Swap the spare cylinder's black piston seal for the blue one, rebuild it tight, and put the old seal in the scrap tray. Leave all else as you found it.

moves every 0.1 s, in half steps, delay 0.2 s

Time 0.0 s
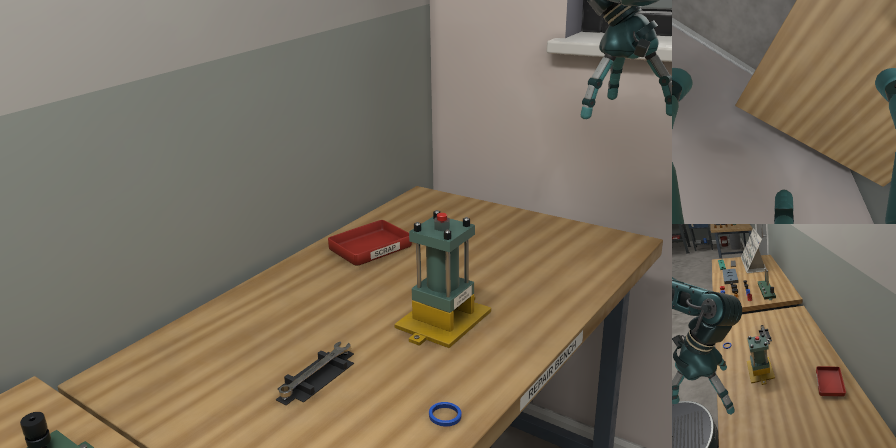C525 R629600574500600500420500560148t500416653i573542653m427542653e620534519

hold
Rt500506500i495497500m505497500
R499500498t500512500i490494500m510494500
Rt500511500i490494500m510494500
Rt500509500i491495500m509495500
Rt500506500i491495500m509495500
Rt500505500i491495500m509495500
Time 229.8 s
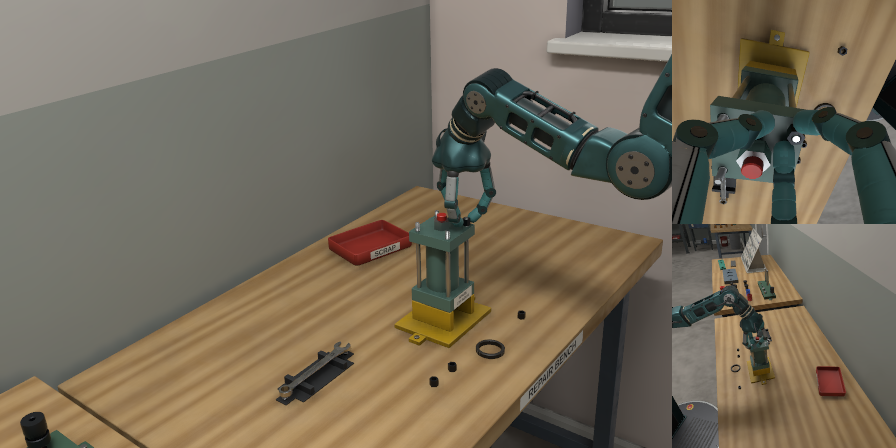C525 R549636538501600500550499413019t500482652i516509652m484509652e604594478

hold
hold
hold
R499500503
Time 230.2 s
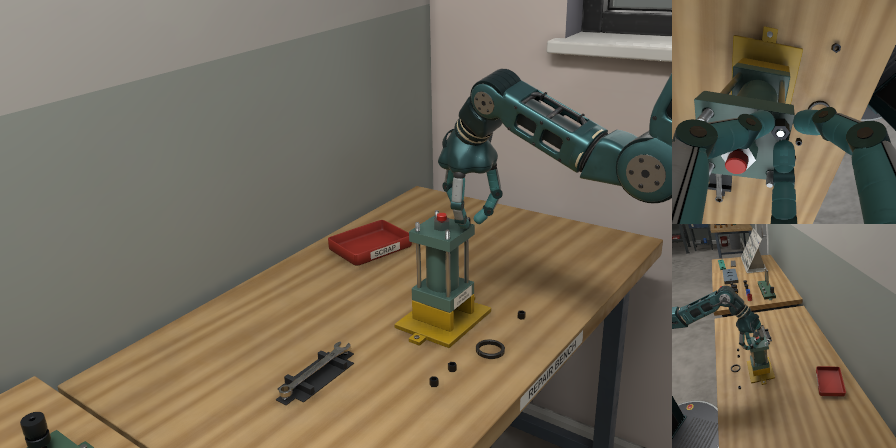C525 R550636537500600500550500413019t500482652i516509652m484509652e605595477

R501500502
hold
hold
hold
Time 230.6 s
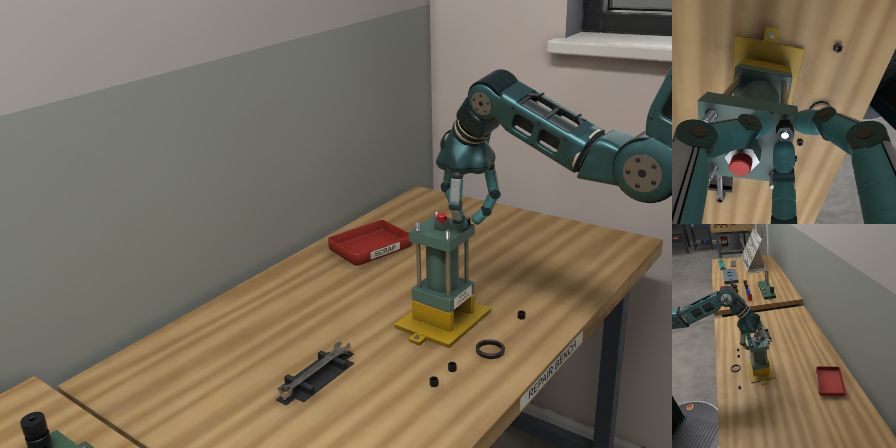C525 R550636537500600500550500413019t500482652i516509652m484509652e605595478

hold
R515502500
R529502502
R514500509
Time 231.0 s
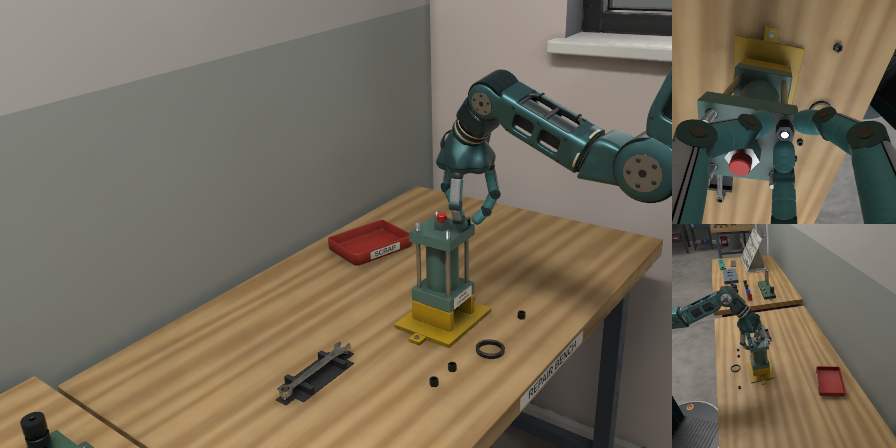C525 R551636537501600500550500413019t500482652i516509652m484509652e605595477

R488498520
R469500521
R462500517
R473502498m505497498
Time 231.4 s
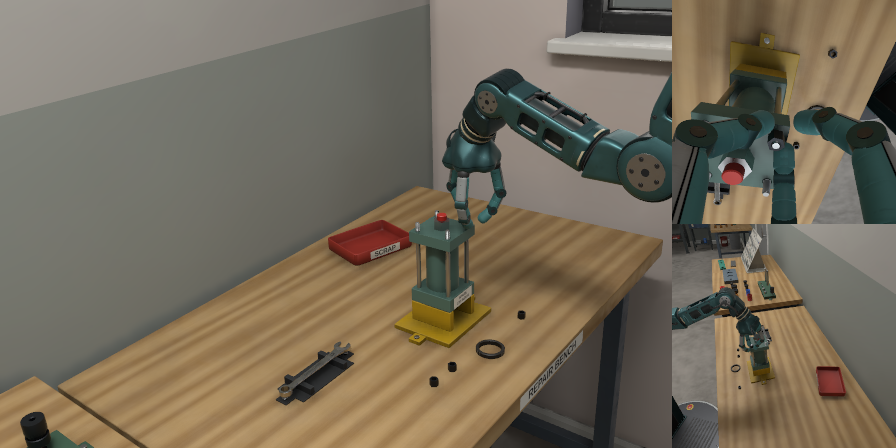C525 R552636539500600500550499413022t500482652i516509652m481511654e605595478

R488500475
R501498463m501500500
R507500458i498499499m499501501
R516500474i496497498
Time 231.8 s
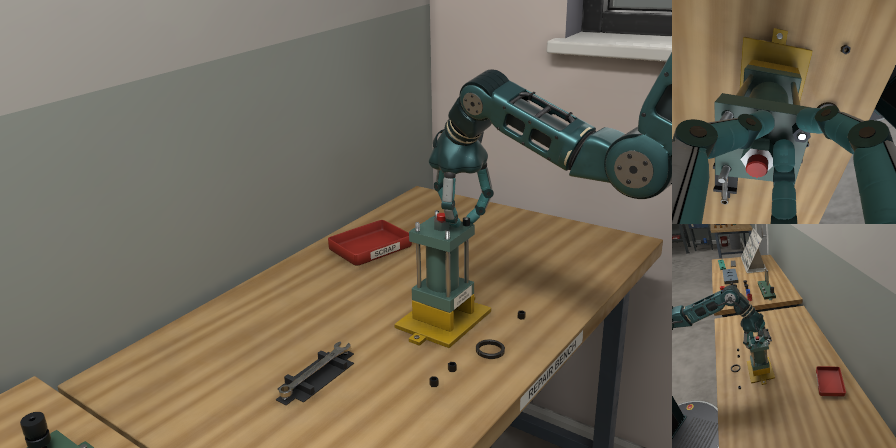C525 R548636538501600500550500413022t500482652i519511654m485508652e603594478

R525502499i497498499
R528502517i499499500
R532504526
R515502526t500504499
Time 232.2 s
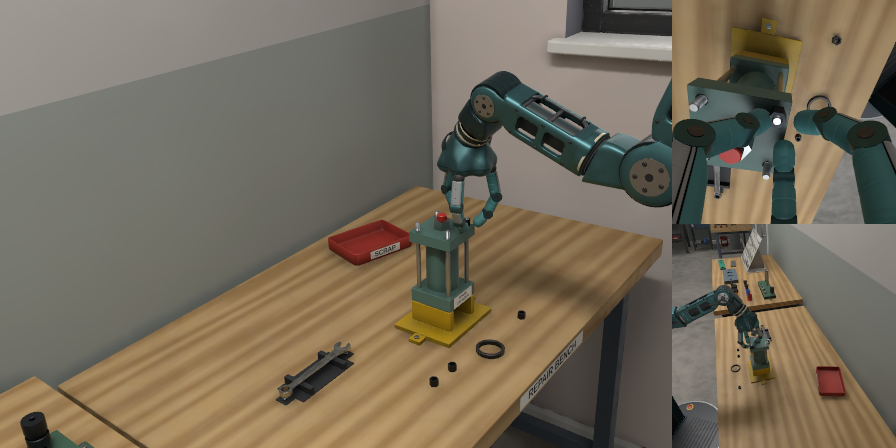C525 R551636535500600501550500414021t500479653i515509652m484509653e606595476

R490498523t500503500
R471498518t500501500
R460500514
R470502499500502500500t500499500m505497498
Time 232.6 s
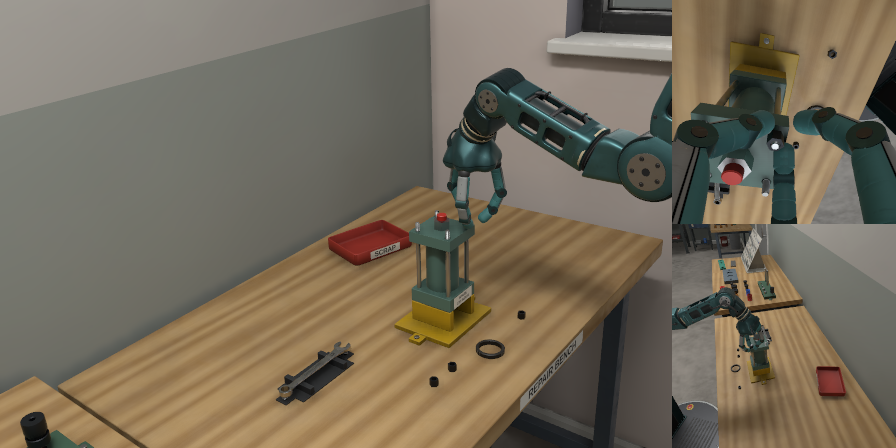C525 R551636539500600500550500414022t500483652i515509653m480512654e604594479

R486502480
R501500465
R507500457i498499499
R515500473i496498498m499501500
